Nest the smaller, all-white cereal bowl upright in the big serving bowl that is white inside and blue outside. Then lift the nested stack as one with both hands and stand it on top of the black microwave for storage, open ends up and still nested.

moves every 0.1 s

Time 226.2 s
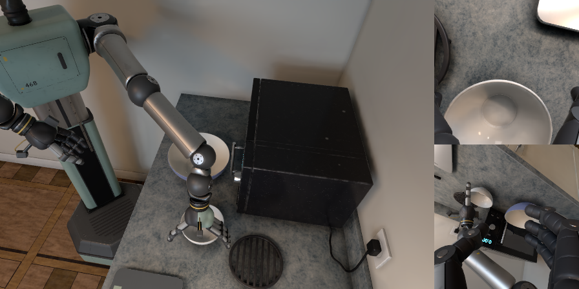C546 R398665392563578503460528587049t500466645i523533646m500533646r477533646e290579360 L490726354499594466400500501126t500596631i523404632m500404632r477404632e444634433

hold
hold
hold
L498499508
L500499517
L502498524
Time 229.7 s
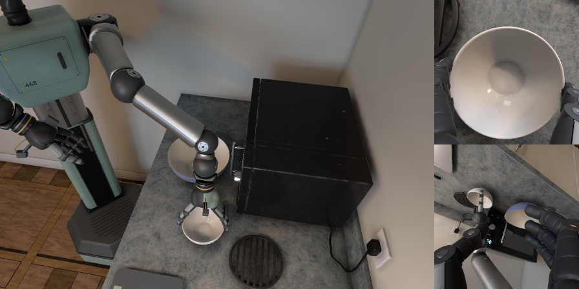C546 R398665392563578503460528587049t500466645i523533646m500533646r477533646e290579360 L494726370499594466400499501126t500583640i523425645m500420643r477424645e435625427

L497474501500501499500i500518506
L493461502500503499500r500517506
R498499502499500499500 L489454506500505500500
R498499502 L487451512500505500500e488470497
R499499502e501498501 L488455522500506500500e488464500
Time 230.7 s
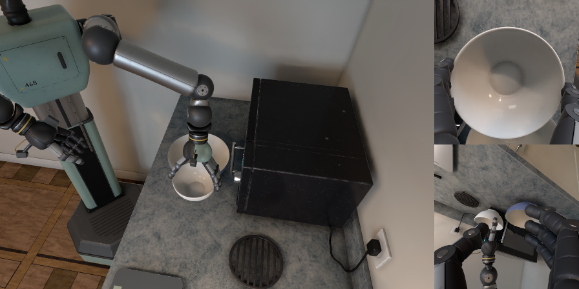C546 R398665392563577503461529587049t500466645i523533646m500533646r477533646e290578360 L486694395494594467402500519126t500584640i523425646m500421644r477424645e425592428

L500502552500506500500e515491510
L501502553501506500500e518489513
L500502554501506500500e521490515
L500502552500506501500e520496512
L500502550500506501500e520502510
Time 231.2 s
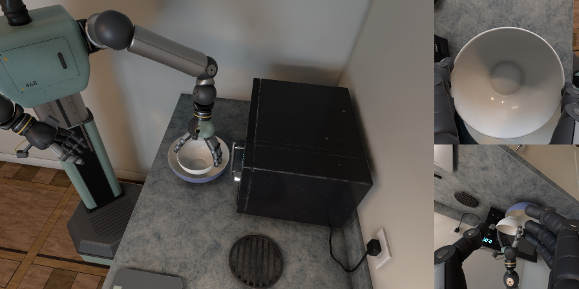C546 R398665392563577503461529587049t500466645i523533646m500533646r477533646e290578360 L486696423490594467405500530126t500584640i523425646m500421644r477424645e433587435

L500502544500505500500e517502509
L500501536500504500500e516499511
L499500527501503500500e515493514
L499499517501502500500e510492511
Lt500468510r500517506e505497505
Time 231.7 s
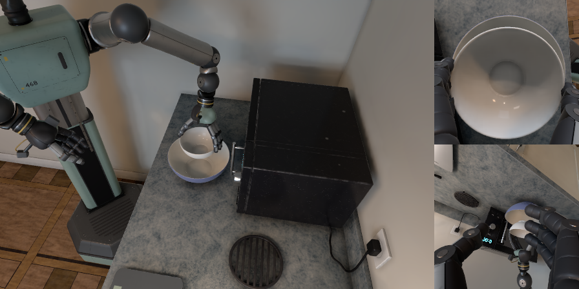C546 R398665392563577503461529587049t500466645i523533646m500533646r477533646e290578360 L487697441487594468407500537126t500584640i523425646m500421644r477424645e441584441

hold
hold
hold
hold
hold
hold
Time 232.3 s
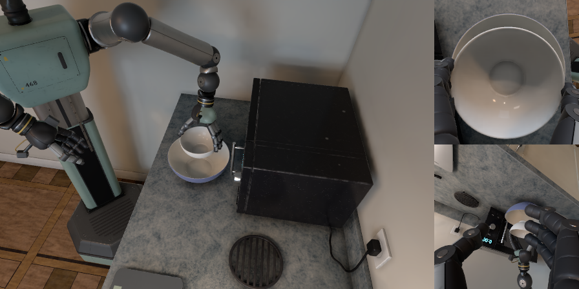C546 R398665392563577503461529587049t500466645i523533646m500533646r477533646e290578360 L487697441487594469407500537126t500584640i523425646m500421644r477424645e441584441

hold
L498509500
L497522500
L497535501
L498543501e515530498
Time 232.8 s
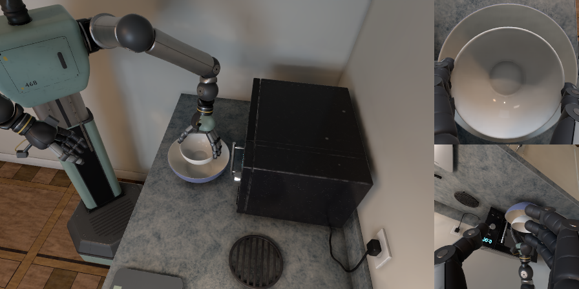C546 R398665392563577503461529587049t500466645i523533646m500533646r477533646e290578360 L486709441487594469407500537126t500584640i523425646m500421644r477424645e444591439

L498541501e513532497
L499532501e505533492
L498522501e502527493
L498514501
L498506501
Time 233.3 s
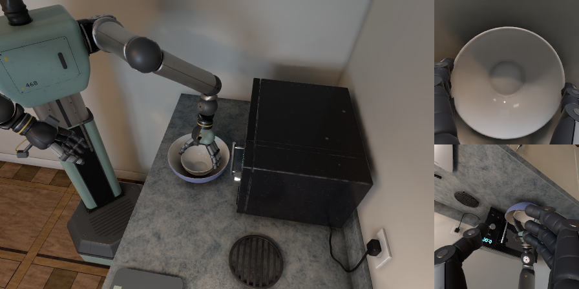C546 R398665392563577503461529587049t500466645i523533646m500533646r477533646e290578360 L486724440487594469407500537126t500584640i523425646m500421644r477424645e448605437

hold
hold
L499501501
Lt500477509i500513504m500514505r500513504
Lt500492504i500504502m500505502r500504502
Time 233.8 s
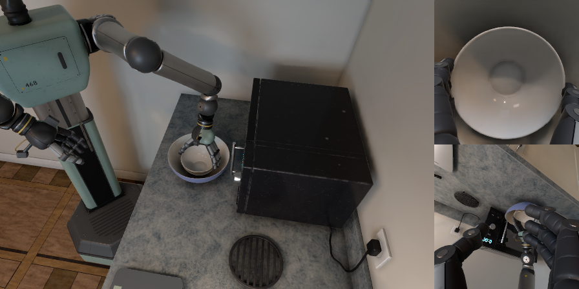C546 R398665392563577503461529587049t500466645i523533646m500533646r477533646e290578360 L486724441487594469407499537126t500585640i523426646m500421644r477425645e448606437

R500500501500499500500 L499499501t500501500i500499500m500499500r500499500
R503502502498497499500
R506505502496495497500 L499496501i500499499m500499499r500500499
R510510503494492494500 L499490501t500499500i500499499m500499499r500500499
R513513503492490493500 L498484501t500501499i500497498m500497498r500497498
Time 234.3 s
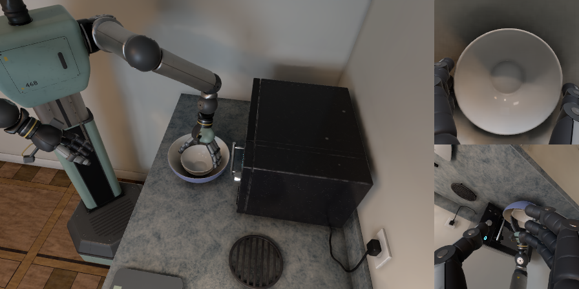C546 R402667393566575504455535582049t500466645i523533646m500533646r477533646e292581358 L486722441487594469407500537126t500586639i523424645m500420643r477423644e447604437

R515515504490489492500 L498481501t500505496i500492495m500493495r500492495
R516516505489488492500 L499481501t500494503i500501501m500501501r500498500
R516516506490489492500 L500483502499496500500t500490506i500507503m500507504r500504503
R516514507490490492500e516520492 L501484502498492500500t500486507i500512504m500511506r500510505
R515514507490491493500 L501484504498488499500t500487505i500512502m500512504r500512504
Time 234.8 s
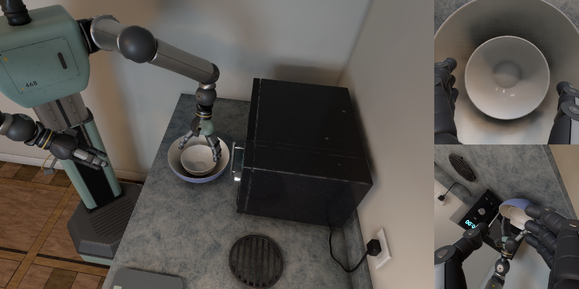C546 R412677395576565505446559561049t500466645i523533646m500533646r477533646e301592353 L486712441491594466404501529126t500578643i523429647m500424645r477425645e445598437

R515514508491491493500 L502484505497485498500t500490503i500510501m500511503r500512502
R514513509491492493500 L503486506496483499500t500495501i500509500m500509501r500510501
R514513508491492493500 L505487506496483499500t500497500i500510500m500509500r500509500e501486507
R515514510491492493500e513530494 L507489508495484499500t500496500i500510500m500510500r500509500
R516515511490493493500e512537494 L508491510495484500500t500493500i500511500m500511500r500510500
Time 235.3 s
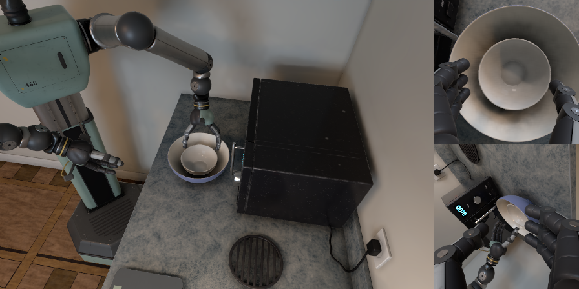C546 R421685400583556507447574541049t500466645i523533646m500533646r477533646e309605349 L489705444505591458400504497112t500569645i523444647m500440647r477441647e444590440

R516515512490493493500 L510493512495483500500t500491500i500511500m500511500r500511500
R516515513490493493500 L512495512494483500500t500489500i500511500m500511500r500511500
R516515515489493493500 L512497513493484500500t500490500i500511500m500511500r500511500
R517516517489493493500 L513499514493484500500t500490500i500511500m500512500r500511500
R518517518490493493500 L514500515493484500500t500490500i500512500m500512500r500511500
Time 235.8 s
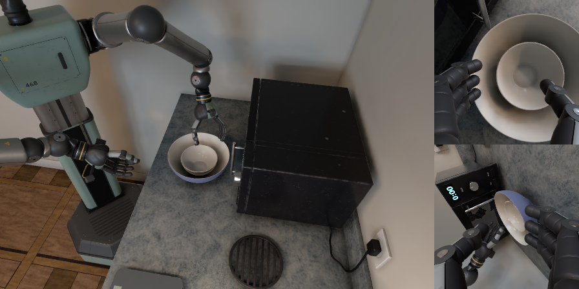C546 R431693407588546508453586518049t500466645i523533646m500533646r477533646e319622349 L497703451519585451406501466081t500556645i523461647m500457647r477457647e451588447

R518518520490494492500e519541507 L514500515492484500500t500490500i500512500m500512500r500512500
R519518523489495492500e520543510 L515500515492484501500t500489500i500512500m500512500r500512500
R519518525489495493500e526536514 L515500516492485501500t500489500i500505500m500512500r500512500
R520519527489495493500e530530517 L516500517491486501500t500489500i500505500m500505500r500505500
R519518528490495493500e526533519 L516500517491487501500t500490500m500505500r500505500
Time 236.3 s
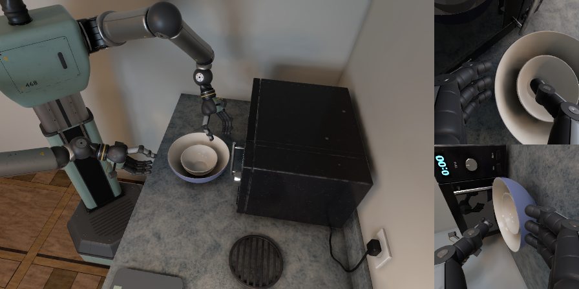C546 R443704421593536509464593496049t500466645i523533646m500533646r477533646e333641356 L507704459532578446420492441053t500541646i523473647m500471647r477471647e461589458

R515514525492496495500e516533517 L514500514493490501500t500490500
R510510518495498497500e510524513 L509499509496493500500t500489500
R504505508498499498500 L503499504t500497499i500502499m500503499r500503499
R499501502 Lt500488497i500506498m500507498r500507498
L497499500500500500500t500497499i500499500m500501500r500500499
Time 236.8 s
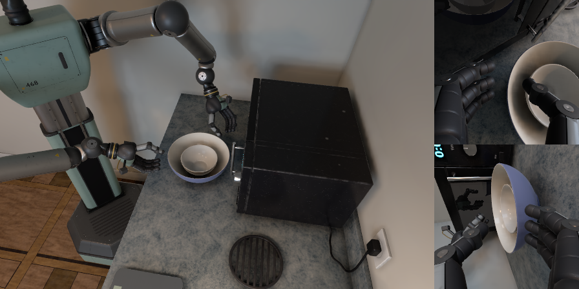C546 R447708427594533510468594489049t500466645i523533646m500533646r477533646e339652361 L511704462536575445425488435035t500529644i523477646m500477646r477477646e466591463

Lt500497499i500499500m500500501r500499500
Lt500500501i500497501m500497501r500496501
Lr500498501
R498499501
R497499500
